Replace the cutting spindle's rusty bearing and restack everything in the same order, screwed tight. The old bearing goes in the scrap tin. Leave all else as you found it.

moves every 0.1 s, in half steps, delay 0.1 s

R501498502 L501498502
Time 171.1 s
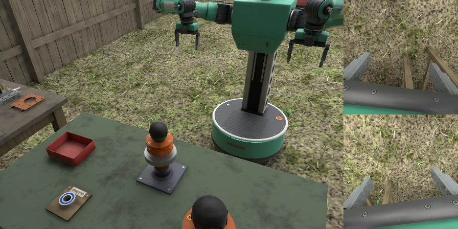C534 R519624593500600500586500448110e485584677 L635612498501600501585500447110e720570533

R501492502 L501492502
R501480502e500482497 L501480502e496482498
R501462502e500464497 L500462503e496464498
R501448502e500454497 L501448504e496454498
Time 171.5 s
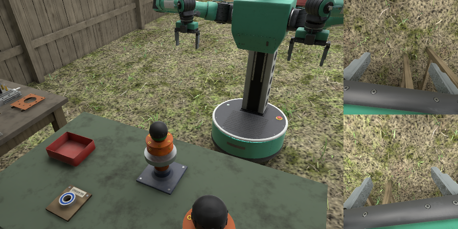C534 R519622592500600500586500448110e485583677 L635611498501600501585500447110e720569533

R501446504e502456496 L501444504e494456500
R500454503e500460497 L501454502e494460500
R501462502e499464496 L500460500e495462497
R501468502e499464496 L501468502e497462497
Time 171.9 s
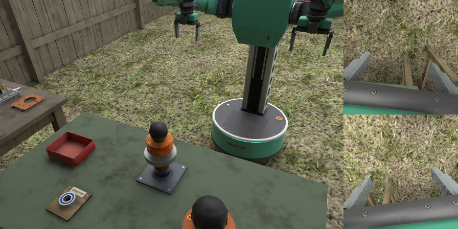C534 R519611593500600500586500448110e485573677 L635600498500600501585500447110e720559533

R501478502e500472497 L501478502e497472497
hold
hold
hold
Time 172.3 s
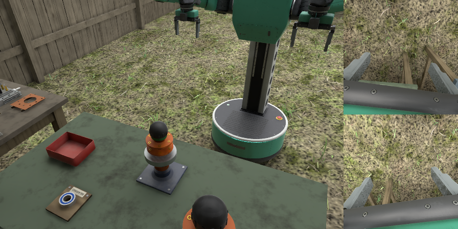C534 R519608593500600500586500448110e485568677 L635596498501600501585500447110e720554533

hold
hold
B502500500
B506500500
B513499500
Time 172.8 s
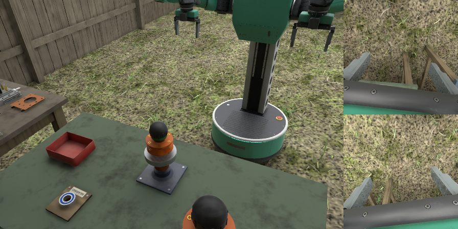C534 R519608593500600500586500448110e485568677 L635596498501600501585500447110e720554532

B519498501
B525498501
B531498501
B537498501
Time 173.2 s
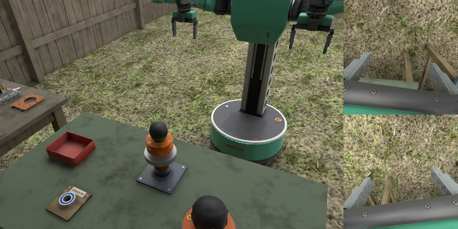C534 R515608586500600500586500449110e480568671 L631596492501600501585500448110e716554527

B541497501
B545497501
B550497502
B554497502
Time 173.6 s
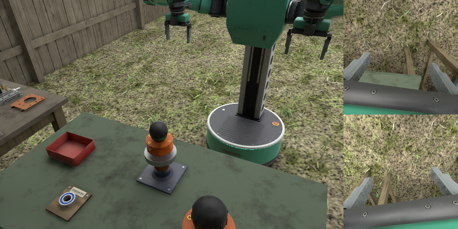C534 R506608572500600500586500449110e471568657 L622596478501600501585500448110e706554513

B557496502
B559496502
B561496502
B562496501
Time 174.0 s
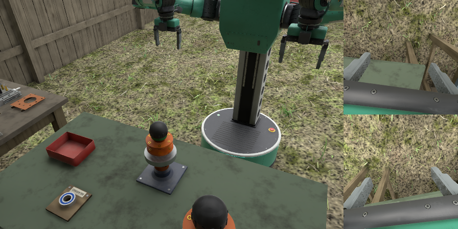C534 R493608552500600500586500449110e457568636 L610596459501600501586500448110e694554494

B563495502
B564495502
B563496502
B563496502
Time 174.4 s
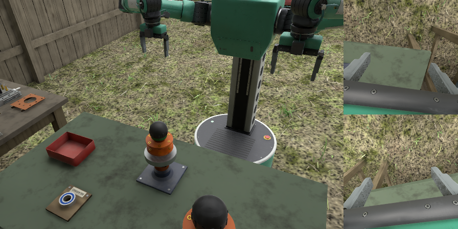C534 R478608530500600500586500450110e442568614 L596596437501600501586500449110e680554473

B560496502
B558496502
B555496501
B552496501
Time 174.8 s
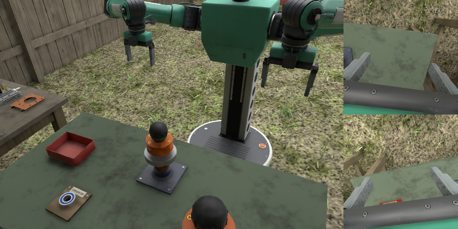C534 R464608508500600500587500450110e428568592 L582596416501600501586500449110e666554453

B547497501
B543498502
B538498502
B533498501
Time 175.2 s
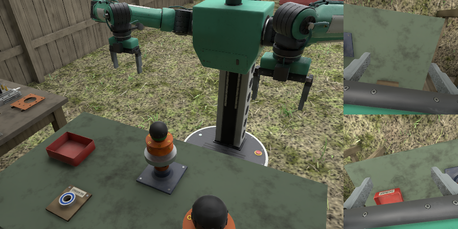C534 R453608491500600500587500451110e417568575 L571596399501600501586500450110e656554436

B527498501
B521498500
B516499500
B510499500
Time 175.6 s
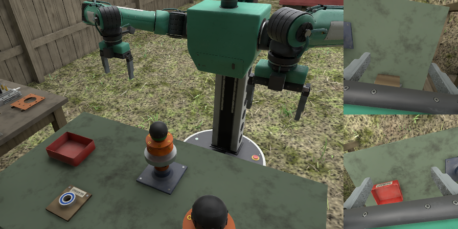C534 R447608481500600500587500451110e410568565 L565596389501600501586500450110e649554427

hold
hold
hold
hold
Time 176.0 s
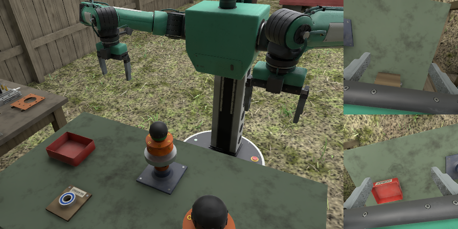C534 R446608479500600500587500451110e409568563 L564596387501600501586500450110e648554425

hold
hold
hold
hold
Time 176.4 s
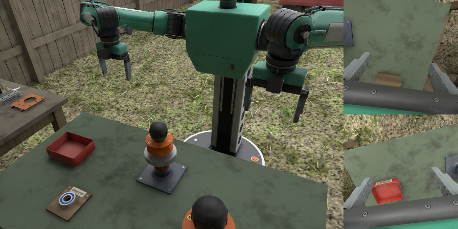C534 R445608479500600500587500451110e409568562 L564596387501600501586500450110e648554425

R506498495500508500500 L492510507508492501470
R512500484500516500500 L482528513518482503500
R522502468500526500500 L466548519531472505500
R532502451500534500500 L457560524539462508500
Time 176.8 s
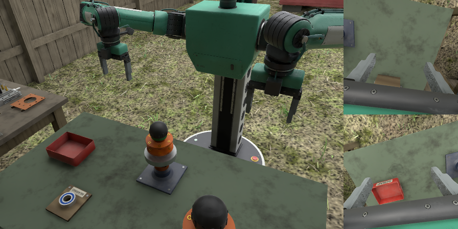C534 R446608478500600500585500448110e409567560 L563597388500600505588502453091e646555424

R540500439500536500500 L453564525543458507500
R546500434500538500500 L453564528543458507500e469538479
R546500434500538500500 L450562528545458509500
R546500434498538501500e531482426 L450562528545456509500
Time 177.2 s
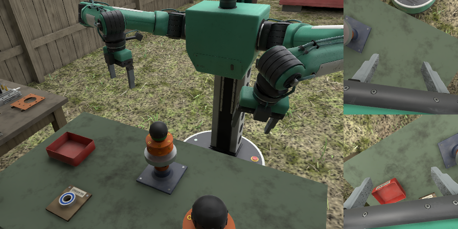C534 R454608465500600500568500427110e412565547 L553612393489593534597517485080e640563419

R546502434498536501500e535484424 L449562523545456509500
R547502432497536500480e536490426 L449560523543458507500
R544504432499538498500e539494426 L447560522545458509500
R543504434499538498500e542492429 L447560522545458509500e492574491
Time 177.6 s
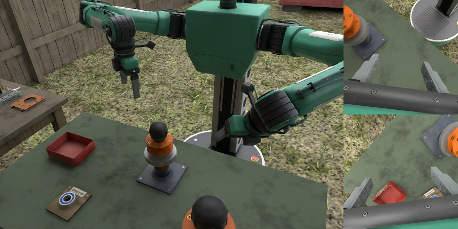C534 R463609451500600500546500411099e419562532 L542625398470577556595520522080e637574416

R541506438500538500500e527496461 L447560522545456509500e500598494
R541508440498536501500 L446560520543456510490e506618500
R541508438498536501500 L445558519542456511500e507628508
R541510438500536500500 L446556518540456516500e513626518
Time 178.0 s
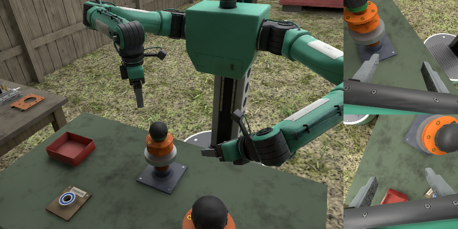C534 R472611437500600500520500402090e428560519 L530637402447555565582513556076e637592415

R538512440500538500500 L445552516540456521500e512628526
R539510442500538500500 L444546515536456527500e512632538
R538508446498538501500 L445540513530456532500e506642550
R533508450497536500500 L447534512525458534500e503642561
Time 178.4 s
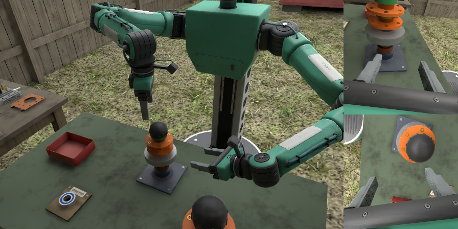C534 R480613424500600501493501400090e438560506 L519648405423528557560503580070e640618420

R524506463497528500500 L457526508518464532500e493624562
R514504480500522500500 L467520508512470526500e489598555
R505500493500512500500 L481510506507482515500e490556535
hold
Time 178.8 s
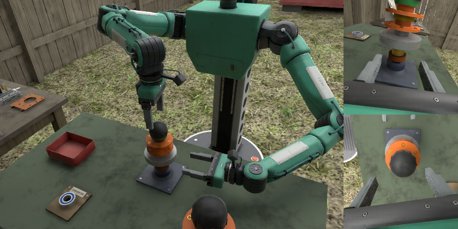C534 R486615415500600500471500404090e446561499 L510655406407503537537500593070e641643432

hold
hold
hold
hold
hold
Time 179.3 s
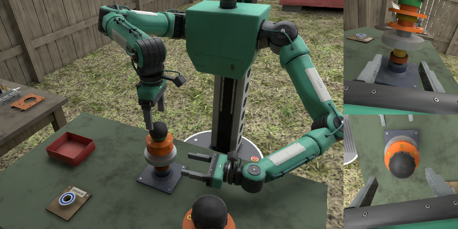C534 R486615415500600500470500405090e447561499 L509655406406500534534500594070e641645434

R500496506 L500496506
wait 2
R498498504
hold
R500504503500500500484
R503518500
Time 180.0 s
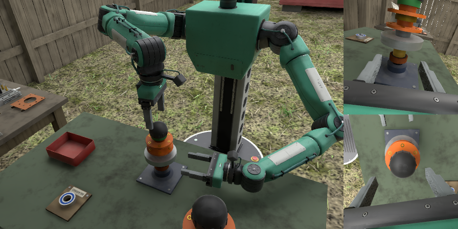C534 R486614415500600500470500405090e446560499 L509655407406500534534500594070e641645434

R504534499
R505548496
R505550496
R506544498
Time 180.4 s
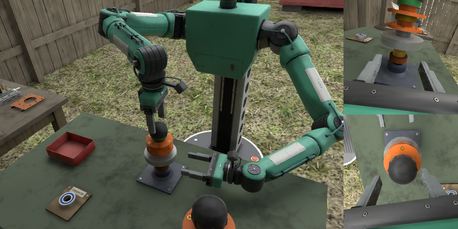C534 R487621414500600500470500405074e446564498 L509655407406500534534500594070e641645434

R503530500
R501514502
hold
hold
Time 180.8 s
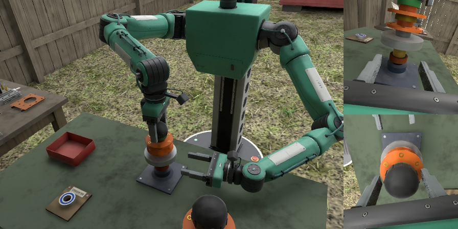C534 R487628413500600500470500405074e447568496 L509655407406500534534500594070e641645434

R500498503500500500460
R498498501500500500460
R500498503500500500460
R500498506499500498490
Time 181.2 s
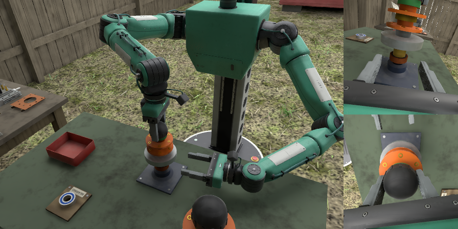C534 R487628413500600500470500405056e447568496 L509655407406500534534500594070e641645434

R500498506500494500490
R500498506500484500490
R500498506500480500500
R500498506500484500500
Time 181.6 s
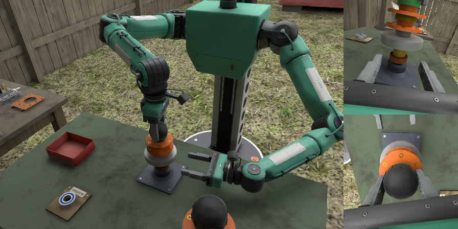C534 R487628413500600500475500403056e447568496 L509655407406500534534500594070e641645434

hold
hold
hold
hold
R500498506500474500500e503502497
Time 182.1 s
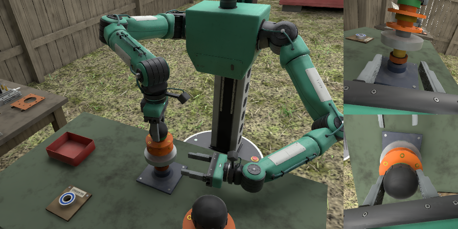C534 R487628413500600500478500402056e446568496 L509655407406500534534500594070e641645434

R500498506500450500500
R500498506499420498500
R500498506499398498500e499512498
R500498506499388498500
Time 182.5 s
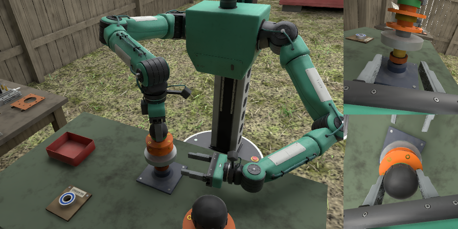C534 R487628413500600500519500402056e446569496 L509655407406500534534500594070e641645434

R500498506499388498500
R500498506499386498500e500514494
R500498506499386498500
R500498506499388498500
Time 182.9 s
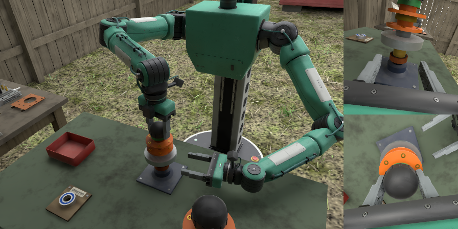C534 R487628413500600500584500445056e446571496 L509655407406500534534500594070e641645434

R501498504499388498500e500512497
R501498504499386498500
R501498504499386498500
R501498504500388497500e500516497
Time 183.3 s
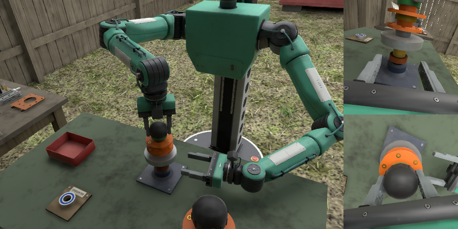C534 R487628413499600500598501522056e445573496 L509655407406500534534500594070e641645434

R501498504500388497500
R501498504500386497500
R501498504502388499500e503510497
R502498506502388499500
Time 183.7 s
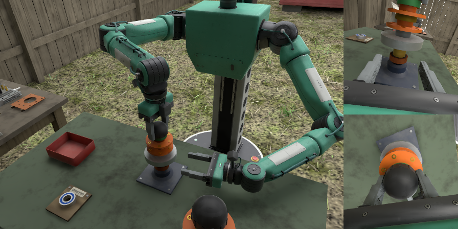C534 R487628413499600500561501579056e445576496 L509655407406500534534500594070e641645434

R502498506502390499500
R502498506502388499500e502510499
R502498506502388499500
R502498506502388499500
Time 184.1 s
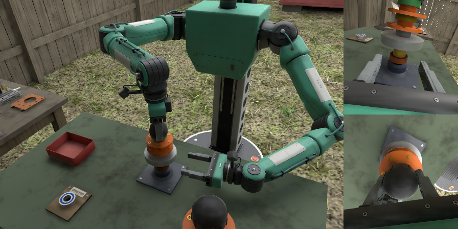C534 R487628413500600499475501597056e445577496 L509655407406500534534500594070e641645434

R502498506502390499500e505508496
R502498506500390500500
R501498507500388500500
R501498507500386500500e502506499
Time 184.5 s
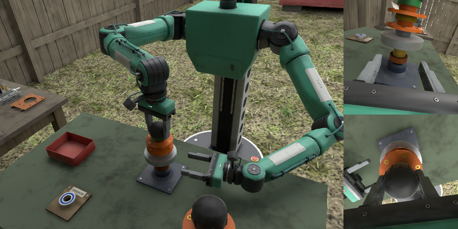C534 R487628413500600499414500551056e445578496 L509655407406500534534500594070e641645434

R501498507500390500500
R501498507500410500500
R501498507500438500516
R501498507500488500500
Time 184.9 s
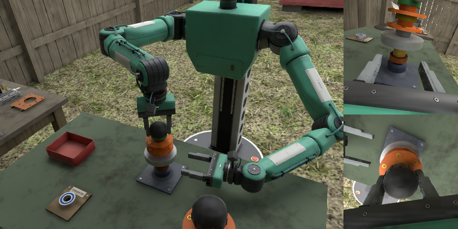C534 R487628413500600500401500483060e445579496 L509655407406500534534500594070e641645434

R500496503500534500500e503496500
R498498501500576500500
R500498503500602500500
R500498503500614500500e505496496
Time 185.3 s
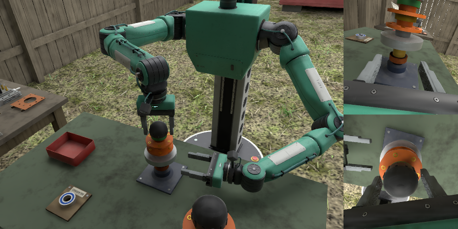C534 R487628413500600500400500504072e445579496 L509655407406500534534500594070e641645434

R500496503500614500500
R500496503500614500500
R500498503500614500500e505498496
R500498503500614500500
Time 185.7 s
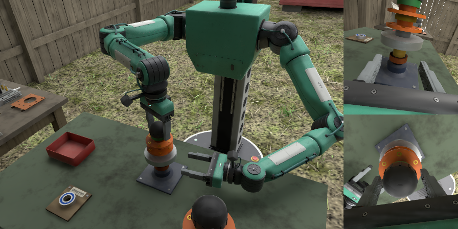C534 R487627413500600500443500582072e445578496 L509655407406500534534500594070e641645434

R500496503500614500500e504490499
R500496503500614500500
R498496501500614500500e504492499
R500498503502614499500
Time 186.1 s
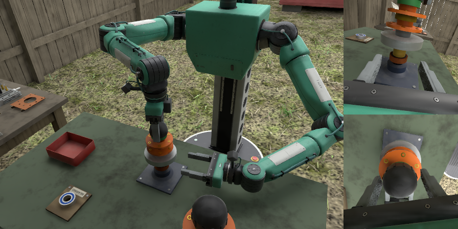C534 R487627413500600500521501598072e445576496 L509655407406500534534500594070e641646434

R498498504502614499500e505494496
R498498504500614500500
R500496503500614500500e504490499
R500498503500614500500
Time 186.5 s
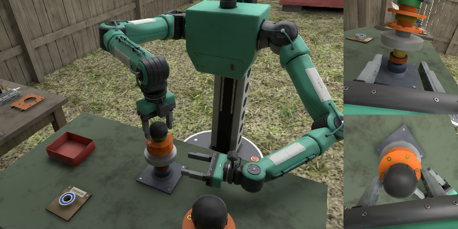C534 R487627413500600500586500551072e445574496 L509655407406500534534500594070e641645434

R500496503500614500500
R500498503500616500500e503492500
R500496503500614500500
R500496503500614500500
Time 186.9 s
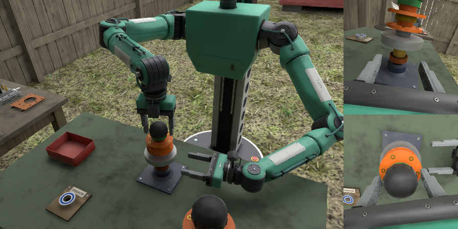C534 R487627413500600500596500471072e445572496 L509655407406500534534500594070e641645434

R500498503500614500500e506492498
R498498504500616500500
R498496504500616500500e506488498
R498498504500614500500
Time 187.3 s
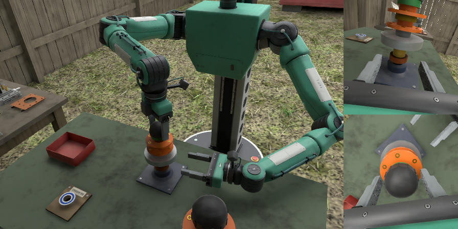C534 R487627413500600500553500415072e446570496 L509655407406500534534500594070e641645434

R500496503500614500500e507490496
R500498503500614500500
R498496501500610500500e507486499
R500498503500592500500
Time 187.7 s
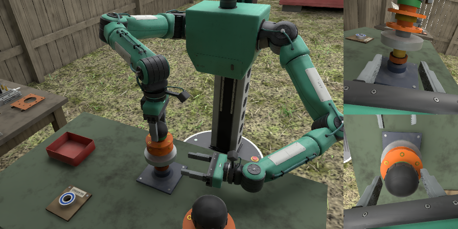C534 R487627413500600500465500406072e447567496 L509655407406500534534500594070e641645434

R500498503500568500500
R500498503499538498500
hold
hold
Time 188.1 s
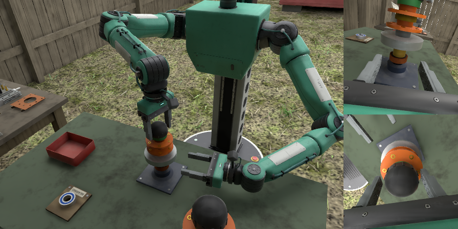C534 R487627413500600500430500428072e447565497 L509655407406500534534500594070e641645434

hold
R500498503500476500460
R500498503500450500460e503506497
R501498504500420500460
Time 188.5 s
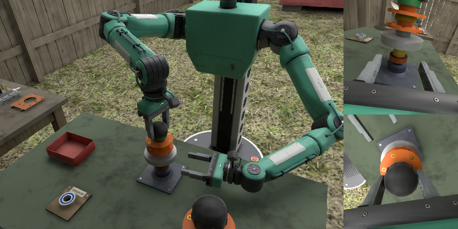C534 R487627413500600500434500425058e447566497 L509655407406500534534500594070e641645434

R501498504500398500490
R501498504500386500490e500518494
R501498504500386500490
R502498506500384500500e500514497
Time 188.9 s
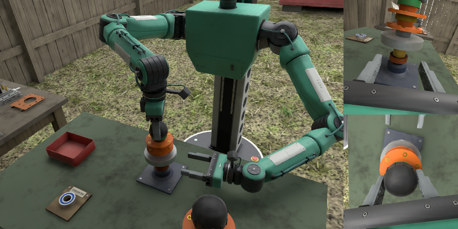C534 R487626413500600500505500400056e446568496 L509655407406500534534500594070e641645434

R502498506499384498500
R502498506499384498500
R502498506499384498500e499514498
R501498507499384498500
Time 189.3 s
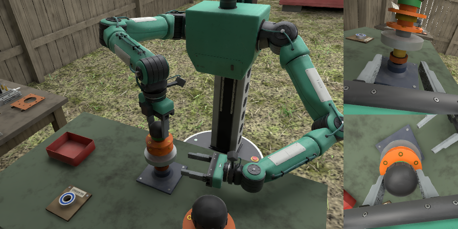C534 R487626413500600500576500435056e446571496 L509655407406500534534500594070e641645434

R501498507499384498500
R501498507499384498500e500514494
R501498507499384498500
R501498507500386497500
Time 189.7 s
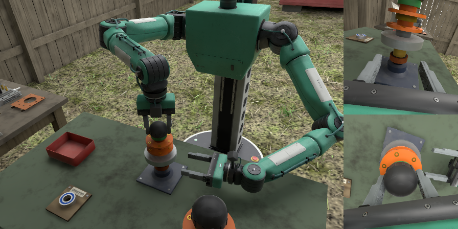C534 R487626413499600500599501512056e446573496 L509655406406500534534500594070e641645434

R501498507500384497500e502512496
R501498507500384497500
R501498507502384499500
R501498507502384499500e503514495
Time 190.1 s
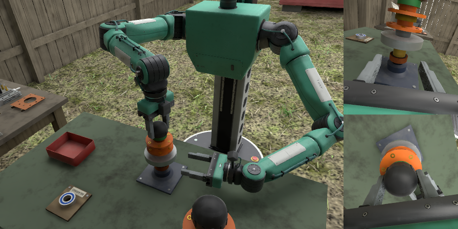C534 R487626413499600499559501581056e445574496 L509655407406500534534500594070e641645434

R500498506502384499500
R500498506502384499500e503508497
R500498506502384499500
R500498506502386499500
